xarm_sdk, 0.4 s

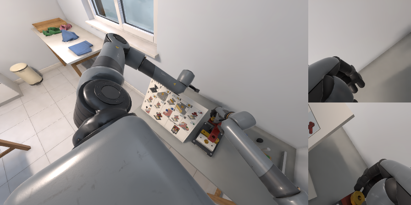R 584 36 926, 0 0 -100, 77 64 0, 25, tips 16 27 123, 26 69 124, 6 67 124, -13 40 65. L 576 320 976, -7 18 -98, -94 -34 1, 35, tips 16 -21 124, 26 -72 125, 6 -73 125, -13 -40 67. Base. Head 50 55. Camera 96 55 1534, 37 44 -82, 77 -64 0
right.set_servo_cartesian([584.3, 36.1, 925.8, -180.0, 0.3, 130.1])
right.set_gripper_position(220)
right.move_thumb(16.2, 26.7, 123.1)
right.move_index(25.5, 69.0, 124.1)
right.move_middle(5.6, 67.1, 123.6)
right.move_ring(-13.2, 40.3, 64.6)
left.set_servo_cartesian([575.8, 320.2, 975.8, 179.7, 11.0, -70.1])
left.set_gripper_position(306)
left.move_thumb(16.5, -21.5, 123.6)
left.move_index(25.8, -72.4, 124.6)
left.move_middle(5.6, -72.6, 124.7)
left.move_ring(-13.1, -40.3, 66.9)
base.move(0.0, 0.0, 0.0)
head.move(50.3, 55.0)

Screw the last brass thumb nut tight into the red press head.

right.set_servo_cartesian([585.4, 36.7, 927.4, -179.8, -0.2, 133.3])
right.set_gripper_position(36)
right.move_thumb(18.6, 47.7, 117.9)
right.move_index(24.3, 57.8, 122.0)
right.move_middle(5.6, 58.4, 121.3)
right.move_ring(-13.1, 40.3, 63.8)
left.set_servo_cartesian([576.1, 320.9, 975.5, 179.7, 11.0, -70.1])
left.set_gripper_position(305)
left.move_thumb(16.6, -21.6, 123.7)
left.move_index(26.2, -72.3, 124.6)
left.move_middle(5.6, -72.9, 125.0)
left.move_ring(-13.1, -40.3, 67.0)
